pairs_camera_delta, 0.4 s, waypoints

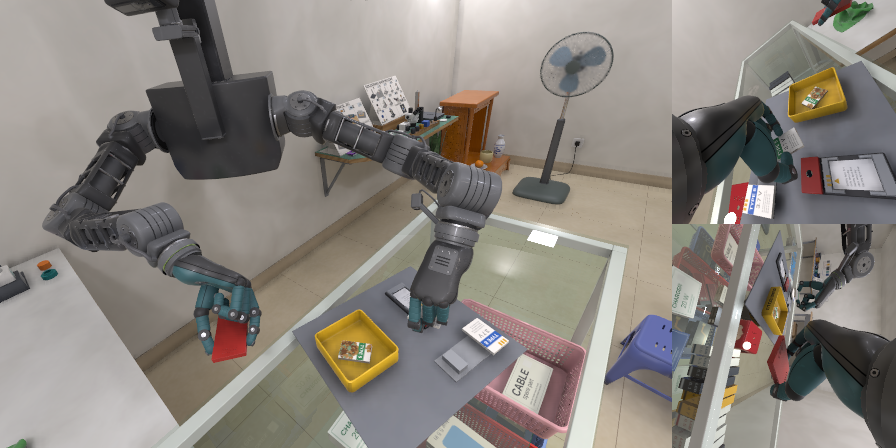R -158 175 471, 20 93 -31, 98 -17 10, 28, tips 14 17 125, 16 75 125, 6 45 62, -10 43 56. L 153 159 524, 10 85 52, 57 -48 67, 18, tips 17 -24 107, 18 -68 108, 6 -45 65, -10 -42 58. Base. Camera 475, -10 -84 -53

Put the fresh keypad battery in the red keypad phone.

R: position x=+0 y=+0 z=+0 grip=-15 thumb thumb_x=+3 thumb_y=+16 thumb_z=-3 index index_x=+1 index_y=-15 index_z=-3 middle middle_x=+0 middle_y=+0 middle_z=+0 ring ring_x=+0 ring_y=-1 ring_z=+0 | L: position x=+2 y=-30 z=+49 rotation rx=+3.0 ry=+19.0 rz=+11.9 grip=-15 thumb thumb_x=+0 thumb_y=-3 thumb_z=-1 index index_x=+1 index_y=+5 index_z=-1 middle middle_x=+0 middle_y=+0 middle_z=+0 ring ring_x=+0 ring_y=+0 ring_z=+0 | base forward=+0 left=+0 turn_left=+0.0
